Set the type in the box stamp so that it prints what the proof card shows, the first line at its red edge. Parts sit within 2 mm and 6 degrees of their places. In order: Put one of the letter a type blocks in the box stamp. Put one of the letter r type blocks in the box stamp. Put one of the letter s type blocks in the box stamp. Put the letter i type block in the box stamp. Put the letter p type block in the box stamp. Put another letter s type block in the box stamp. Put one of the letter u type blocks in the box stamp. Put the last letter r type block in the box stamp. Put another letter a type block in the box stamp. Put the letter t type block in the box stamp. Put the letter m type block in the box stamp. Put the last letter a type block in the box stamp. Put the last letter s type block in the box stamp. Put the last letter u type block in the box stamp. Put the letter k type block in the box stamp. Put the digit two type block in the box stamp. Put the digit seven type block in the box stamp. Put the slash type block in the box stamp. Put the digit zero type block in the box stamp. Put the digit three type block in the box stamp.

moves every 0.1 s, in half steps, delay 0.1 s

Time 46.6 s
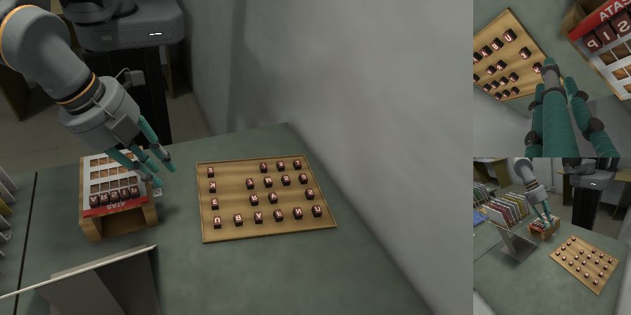C545 R475606346537592514413540470032e434500378

R599506535500502500500
R601508535
R601510533498502500500
R599512533
R599516533
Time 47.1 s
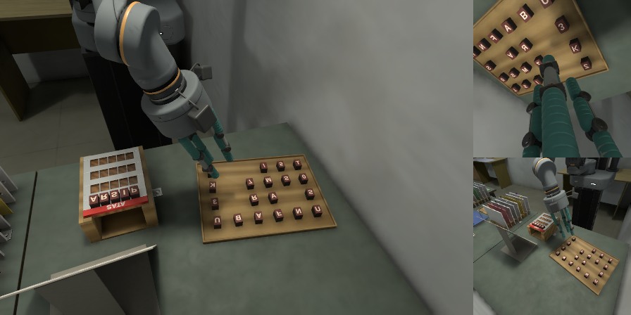C545 R502607355537592513413539471038e452500384

R599520531500502500500
R597526533
R595530532498502498500
R591536530498502498500
R584540525
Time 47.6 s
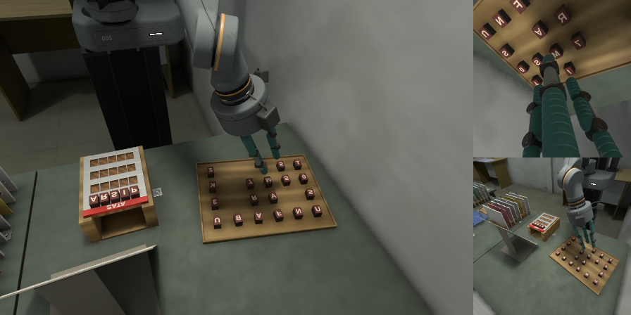C545 R525613364536592513412539472038e471507388

R564544519498502500500
R543544513
R521534506498502498500
R508524501
R500512500
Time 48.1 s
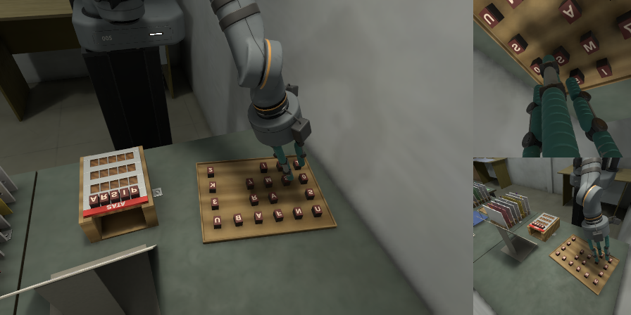C545 R543625370537592512412538473038e483516390

hold
hold
hold
R501514494
R501526492502502500500
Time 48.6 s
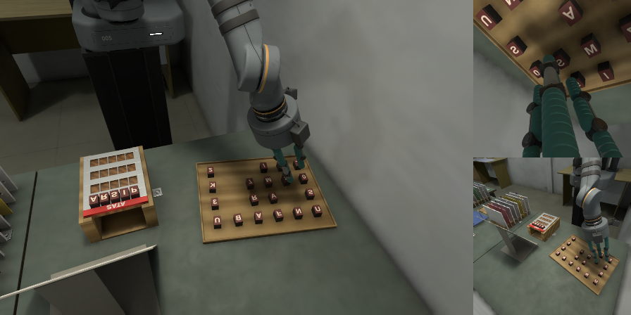C545 R543626370537592511412539473038e483517390

R501526494
R500516498
R500508500
hold
hold
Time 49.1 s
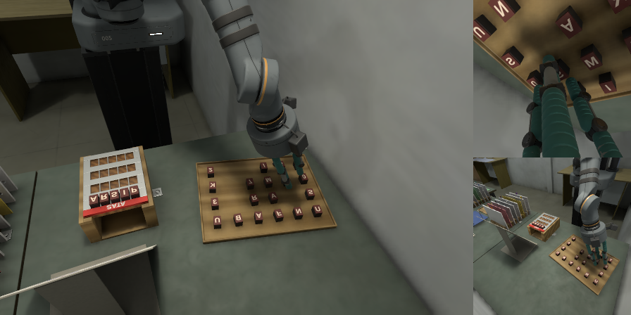C545 R543631369537592512412539474038e484521388

R500500500500500500487
hold
hold
hold
hold
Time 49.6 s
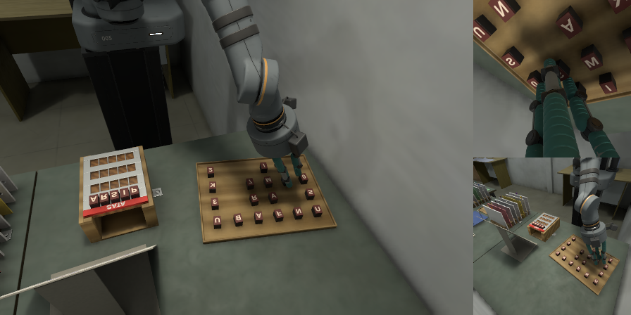C545 R543631369537592512412539474028e484522388

hold
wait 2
R500488500500500500495
R498472500
R488456497
R476446495
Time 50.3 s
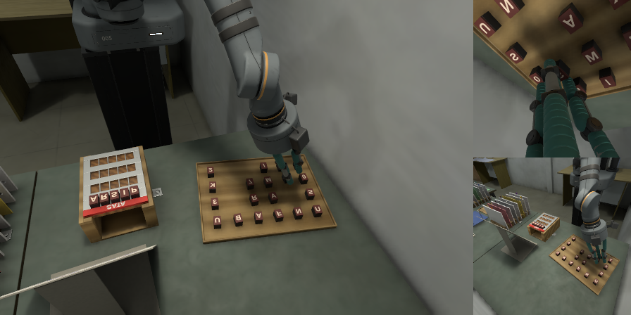C545 R543627369537592512412539474027e484519389

R451440489502498500505
R427442484
R412452480502498500500
R406462480
R404470478502498502500
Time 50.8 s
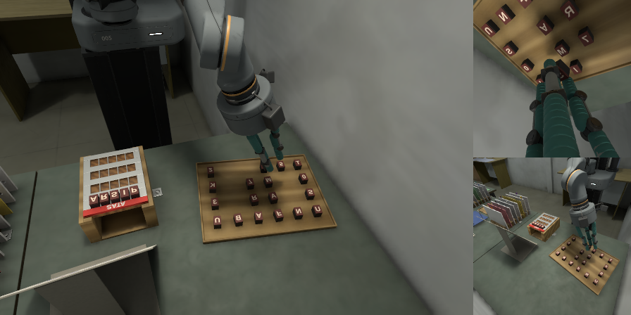C545 R529614365538592512412540474026e471506389

R402476477502496502500
R400480477
R398482477
R398486477
R398488477
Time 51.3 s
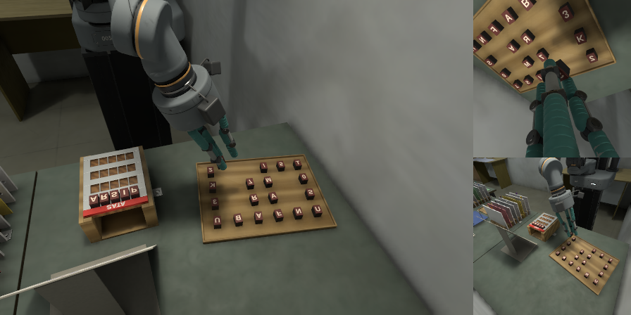C545 R500606358538592512412540472026e452498386

R400490477500498500500
R400492477
R398494477502498502500
R400496477502498502500
R400500477
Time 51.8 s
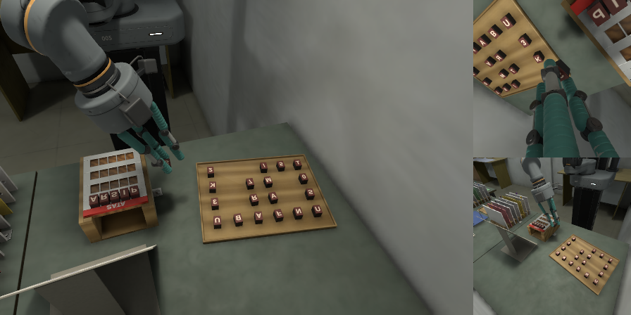C545 R475604352537592513413540471026e434495383

R400502477500498500500
R402504475
R406506478
R422510481
R439512485500498500500
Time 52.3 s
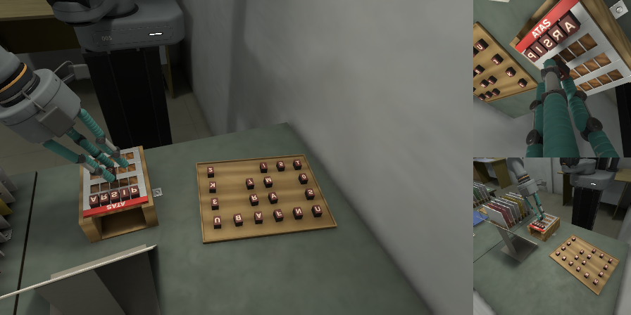C545 R447605345537592514413540470026e417497379

R463514492
R480514496
R492510497500500502500
hold
hold
